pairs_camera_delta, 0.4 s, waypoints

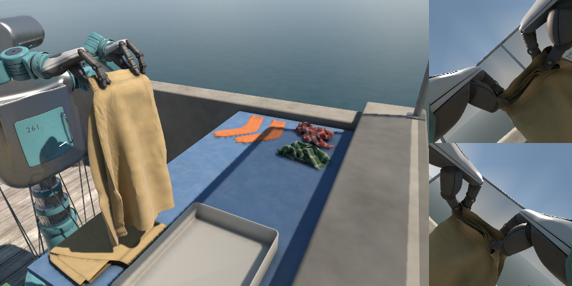R -279 -153 764, 77 63 14, 60 -64 -48, 0, tips 21 34 125, 21 52 126, 4 47 126. L -216 -201 856, 62 78 -13, -49 51 71, 0, tips 14 -36 125, 22 -51 126, 3 -49 125. Base. Camera 752, -3 -89 -46

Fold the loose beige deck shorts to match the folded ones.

R: position x=-1 y=-2 z=+1 rotation rx=-0.1 ry=+0.0 rz=-0.1 grip=-1 thumb thumb_x=-1 thumb_y=+37 thumb_z=-18 index index_x=-3 index_y=-28 index_z=-15 middle middle_x=+1 middle_y=-12 middle_z=-8 | L: position x=-1 y=+0 z=+1 rotation rx=-0.1 ry=+0.0 rz=+0.0 thumb thumb_x=+6 thumb_y=-39 thumb_z=-20 index index_x=-4 index_y=+26 index_z=-14 middle middle_x=+3 middle_y=+11 middle_z=-6 | base forward=+4 left=-36 turn_left=+1.6
